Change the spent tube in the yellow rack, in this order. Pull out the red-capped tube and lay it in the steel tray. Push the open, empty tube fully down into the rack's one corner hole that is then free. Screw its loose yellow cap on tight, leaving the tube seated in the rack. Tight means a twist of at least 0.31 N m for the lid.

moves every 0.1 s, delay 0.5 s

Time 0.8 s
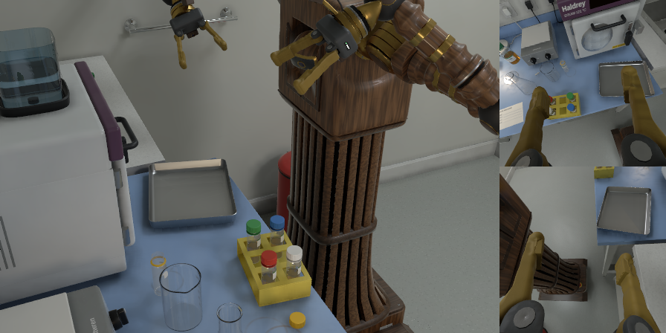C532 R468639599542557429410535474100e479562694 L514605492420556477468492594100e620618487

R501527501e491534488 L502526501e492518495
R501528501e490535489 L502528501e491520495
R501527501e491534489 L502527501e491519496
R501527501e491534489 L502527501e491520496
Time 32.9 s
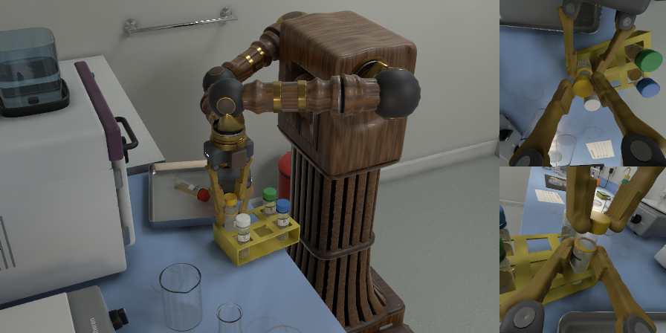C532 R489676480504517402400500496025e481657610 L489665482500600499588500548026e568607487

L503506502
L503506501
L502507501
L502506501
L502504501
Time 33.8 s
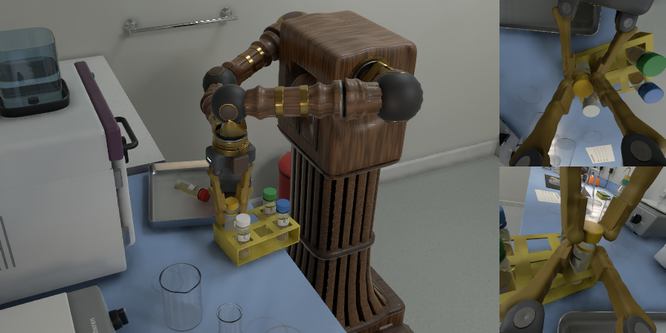C532 R489676480504517402400500496025e481657610 L489669482499600500588501548026e569609486

L502502501500531499500
L502502501500548500500
L502502500500560500500
L502502500500567500500
L502502500500570500500
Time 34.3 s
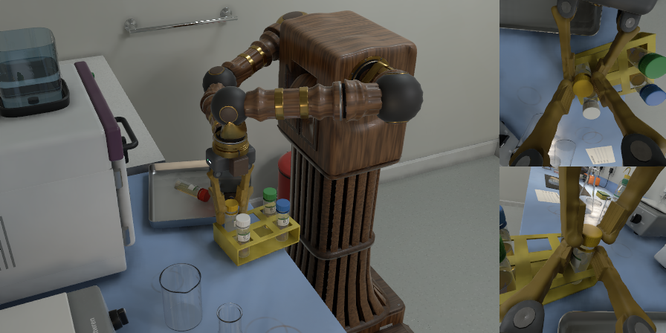C532 R489676480504517402400501496025e481657610 L489669482499600500589501546026e569609486

L502502500499570500500
L502502501499571500500
L501502501499571500500
L501502501500571500500
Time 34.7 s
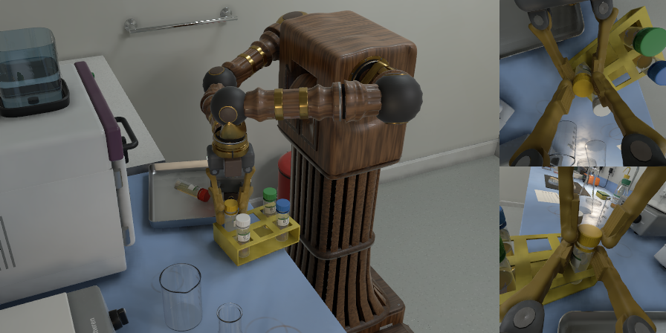C532 R489676481504517402400501496025e481657610 L489669482499600500600501497026e569610486

L501502501500571500500
L501502501500571500500
L501502501500571500500
L501502501500571500500
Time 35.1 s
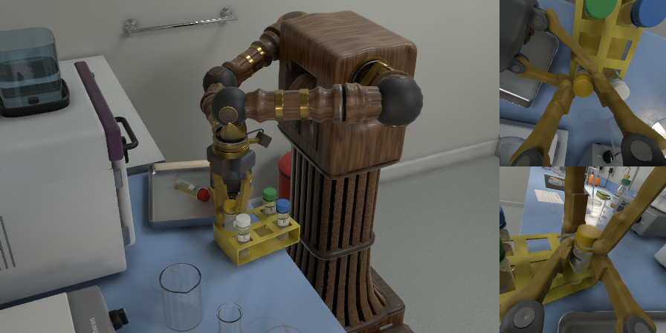C532 R489676481504517402400501496025e481657610 L490669482499600500570500428026e569611485

L501502501500571500500
L501502502500571500500
L501502502500571500500
L501502502500571500500
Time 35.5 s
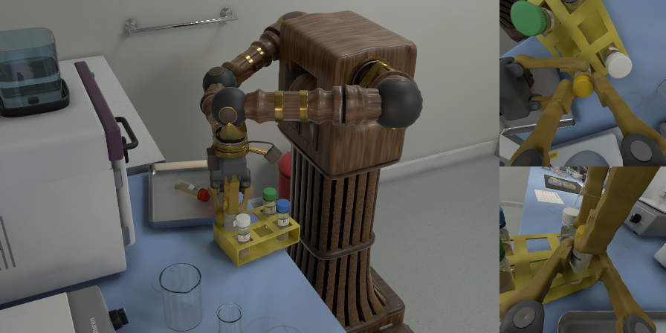C532 R489676481504517402400501496025e481657610 L489669482500600500500500400026e569612485

L502501502500572500500
L502501502500572500500
L502502502500571500500
L502502502501570500500
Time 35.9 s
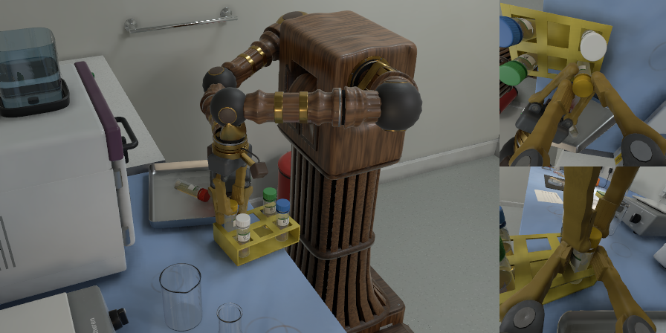C532 R489676481504517402400501496025e481657610 L489670482500600500430500428026e569612485

L502502502501565500500
L502502502501557500500
L502502502500547500500
L503502502500537500500
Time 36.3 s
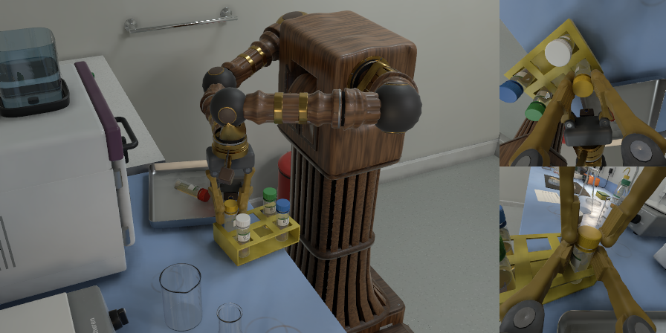C532 R489676481504517402400500496025e481657610 L489670482500600499400500498026e569613484

L503502502501530500500
L503502502501524500500
L503502502501516500500
hold
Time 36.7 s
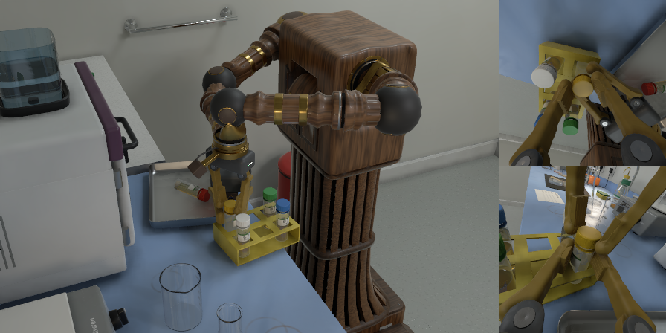C532 R489676481504517402400500496025e481657610 L489670482499600499421500562026e569614484

hold
hold
hold
L503501502
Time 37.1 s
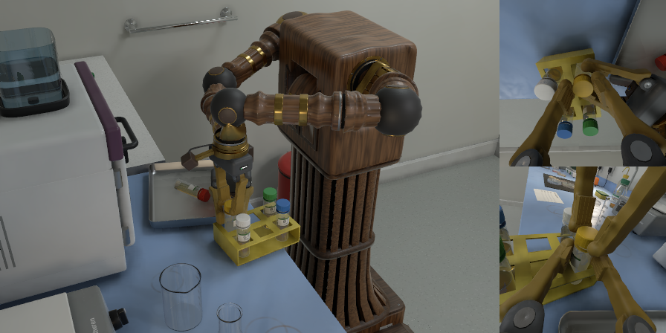C532 R489676481503518402400500497025e481657610 L489670482499600500444500583026e569614484

R502500501500498500519 L503500502
hold
hold
L502500501500501499500
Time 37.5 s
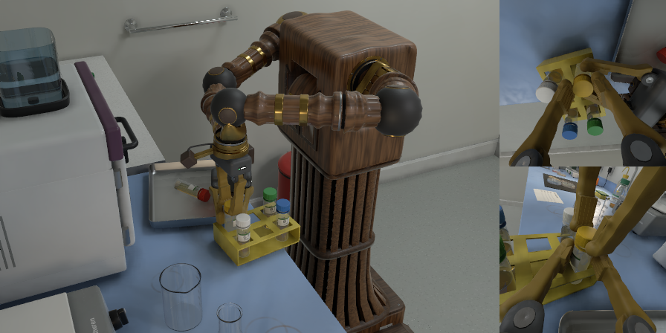C532 R489676481503518402400500497025e481657610 L489670482499600499448500585026e569614484

R502500503
R502498509 L501499498500500500500
R502496516 L499498494500498500500
R501494526 L496498487500493500500
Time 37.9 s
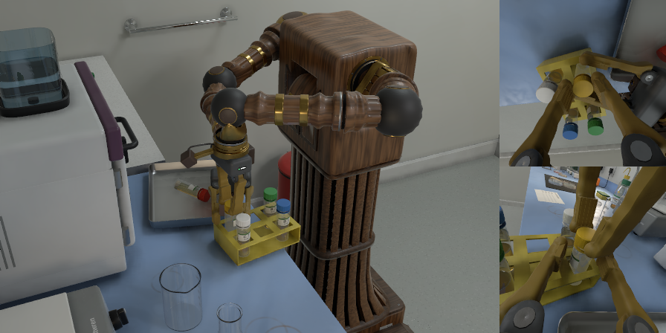C532 R489676480504517402400500496045e481656610 L489670482499600500449500586026e569614484

R500491534 L493498481500488500500
R500486539 L492498476499483500500
R501482540 L492499473499480500500
R501482535 L493499470499478500500
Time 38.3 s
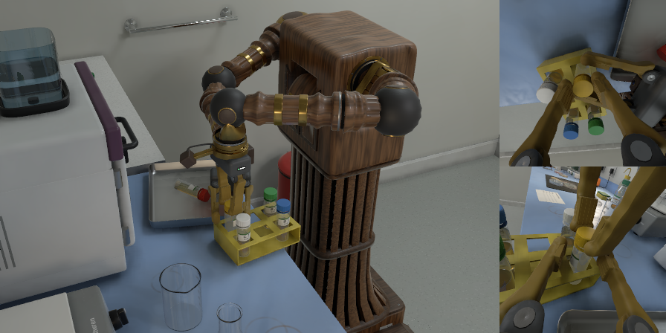C532 R489676482504517402400500496045e479656612 L489670481500600500449500586026e569614484

R502485527 L495499469499477501500
R501490517 L498499468499477501500
L503499468499476500500
L507499469499476500500e474512505
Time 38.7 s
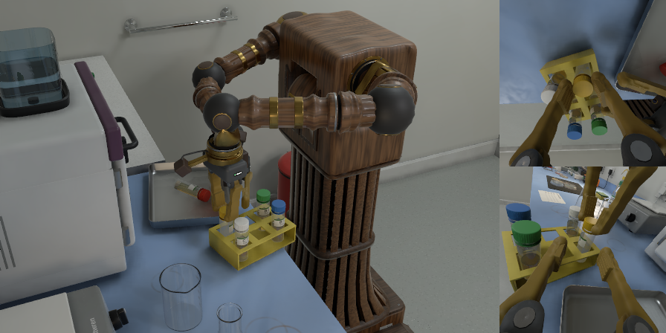C532 R488672493504517402400500496045e471656621 L486670474500600500436500577026e565614485

L511499471499476500500e477511504
L516499473499476500500
L520499475500476500500
L523499478500476500500
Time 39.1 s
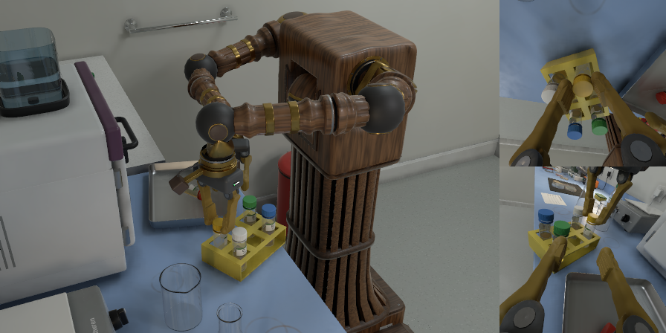C532 R488668500504517402400500496045e467653627 L484670464500600500419500558026e561614486

L524499481500477500500
R502500501500501500500 L526499483499477500500
L528499485499476499500
L529499488499477499500
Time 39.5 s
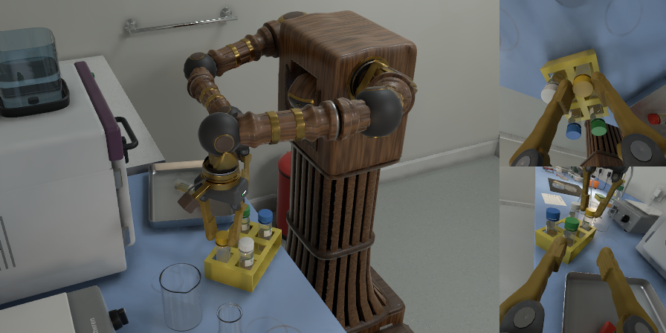C532 R488668500504517402400500496045e467653627 L488670454500600499406500535026e562616485

L529499489500477499500
L528499491500479500500
L527498493500480500500
L525499494500482500500
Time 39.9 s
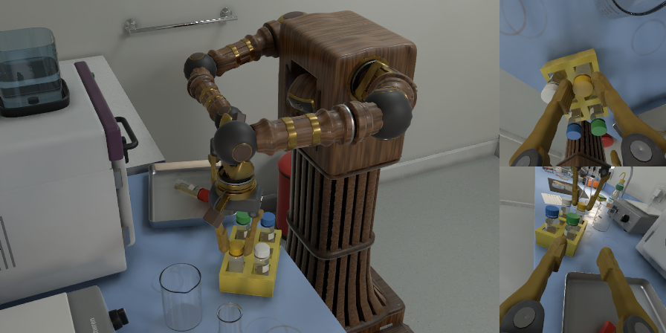C532 R488668500504517402400500496045e467654627 L495670448500600499400500509026e567616484

L521499496500485499500
L514500498500490499500
L508501500
L504501502
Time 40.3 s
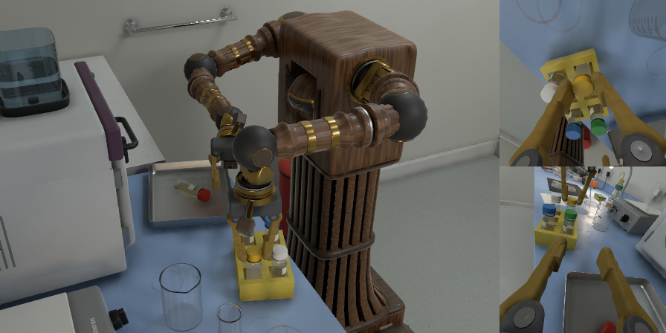C532 R488668500504517402400500496045e467654627 L503670444500600499401500485026e573616482

L503500502500499500500
hold
hold
L503500502500500500510
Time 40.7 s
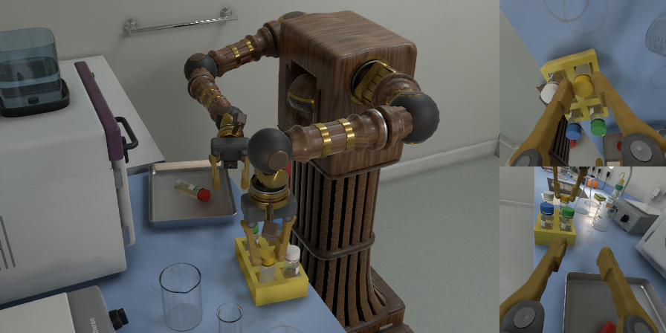C532 R488668500504517402400500496045e467654627 L507670443501600499404501472026e577617482

hold
hold
hold
L503498502
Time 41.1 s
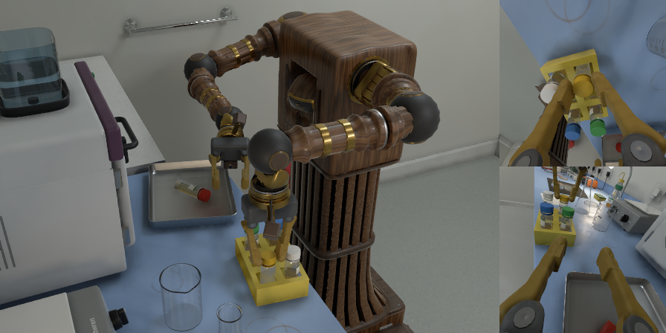C532 R488668500504517402400500496045e467654627 L507670443501600499404501471026e577617482

L503492502e479502502
L503483502500500500504
L503469502
L503458502500500500510
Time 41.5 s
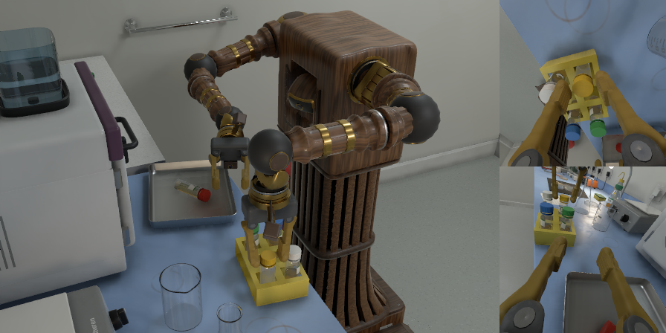C532 R488668500504517402400500496045e467654627 L507670443501600499404501472036e577617482

L503450502
L503448502
L504455503500500500503
L504464503
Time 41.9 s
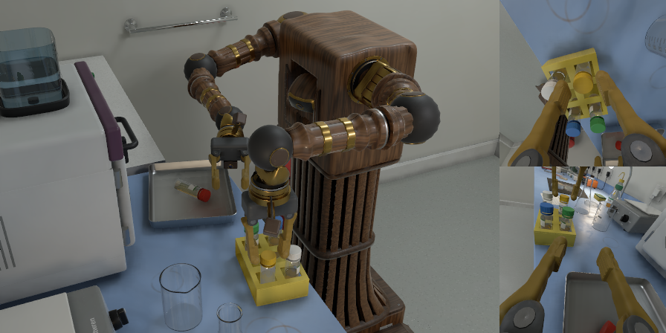C532 R488668500504517402400500496045e467654627 L507666443501600499404501472040e577616482

L504478503
hold
L503496502
hold
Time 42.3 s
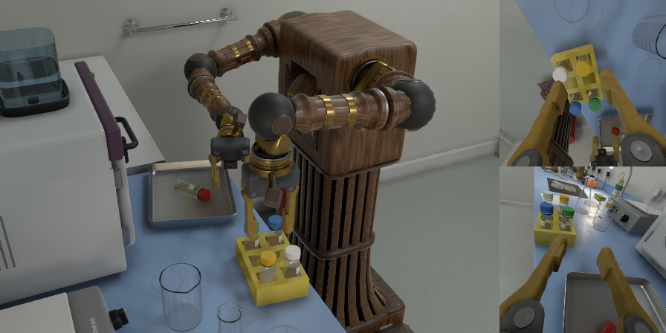C532 R488668500504517402400500496045e467654627 L507651443501600499404500472050e574610485

hold
hold
hold
hold
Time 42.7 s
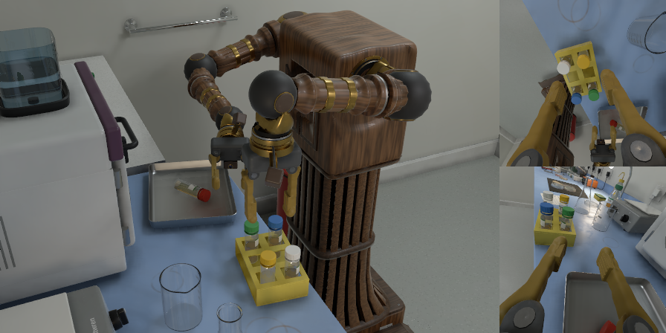C532 R488668500504517402400500496045e467654627 L508645443501600499404500472050e573607486

L503500502
hold
hold
hold
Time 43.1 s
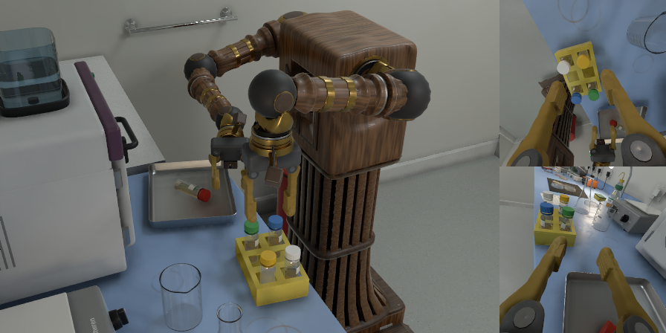C532 R488668500504517402400500496045e467654627 L508645443501600499404500472050e572607486

hold
hold
hold
hold
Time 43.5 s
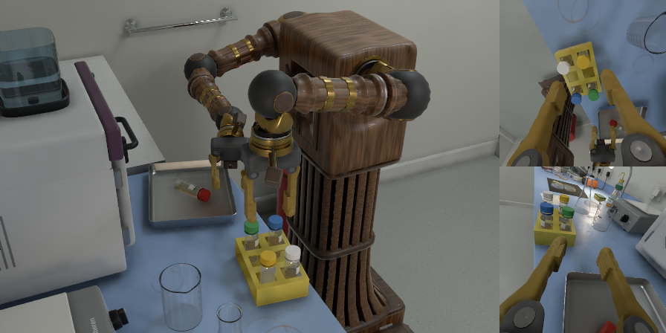C532 R488668500504517402400500496045e467654627 L507645443501600499404500472050e572607486

done
